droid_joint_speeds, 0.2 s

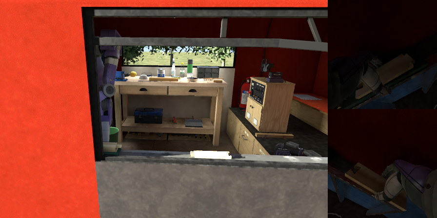R joints 20 69 -41 80 78 -22 0, 407 -448 835, 0 10 -99, 100 2 0, 50, tips 15 14 125, 21 80 125, 5 80 125, -13 78 121. L joints 25 0 -44 70 -13 -53 53, 432 -48 750, -2 -10 -99, -100 0 2, 78, tips 15 -6 124, 21 -100 125, 4 -97 126, -12 -94 122. Torso joints 532. Base. Camera 1508 661 1293, -96 -7 -28, -7 100 1

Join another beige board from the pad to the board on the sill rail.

[0.00, 0.00, 0.00, 0.00, 0.00, 0.00, 0.00, 0.63, 0.000, 0.000, 0.000, 0.000, 0.000, 0.000, 0.000, 0.000, 0.000, 0.000, 0.000, 0.000, 0.00, 0.00, 0.00, 0.00, 0.00, 0.00, 0.00, 0.22, 0.000, -0.012, 0.000, 0.000, 0.000, 0.000, 0.000, 0.000, 0.000, 0.000, 0.000, 0.000, 0.000, 0.000, 0.000, 0.00]
